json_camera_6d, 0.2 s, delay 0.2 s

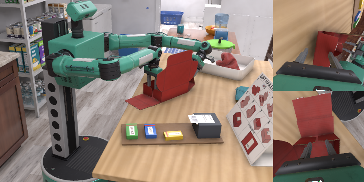R 97 -32 1862, -1 91 41, -67 -32 67, 48. L 351 -112 2037, -53 84 -10, -55 -44 -71, 72. Base. Camera 838, 1 -91 -42
{"right": {"position": [0.097, -0.032, 1.862], "rotation": [-0.744, 0.269, -0.612, -0.669, -0.315, 0.674], "gripper": 0.048}, "left": {"position": [0.351, -0.112, 2.037], "rotation": [0.644, 0.324, -0.693, -0.549, -0.437, -0.713], "gripper": 0.072}, "base": [0.000, 0.000, 0.000]}

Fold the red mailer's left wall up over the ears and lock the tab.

{"right": {"position": [0.095, -0.019, 1.868], "rotation": [-0.742, 0.265, -0.615, -0.670, -0.319, 0.671], "gripper": 0.051}, "left": {"position": [0.327, -0.086, 2.026], "rotation": [0.649, 0.331, -0.685, -0.395, -0.623, -0.676], "gripper": 0.058}, "base": [0.000, 0.000, 0.000]}
